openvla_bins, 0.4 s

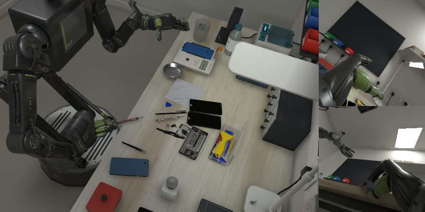R -197 77 1243, 94 -26 19, -1 -61 -80, 18, tips 15 20 125, 21 52 125, 4 52 124, -9 40 66, -22 39 59. L 52 -294 1153, 35 71 -61, -88 47 5, 96, tips 15 12 123, 21 -106 124, 4 -106 125, -13 -107 122, -28 -104 102. Camera 1783, 9 -64 -77

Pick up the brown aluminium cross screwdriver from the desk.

129 129 129 129 128 129 46 128 128 128 128 128 128 128 128 128 128 128 128 128 128 128 128 128 128 128 128 128 255 128 128 128 128 128 128 128 128 128 128 128 128 128 128 128
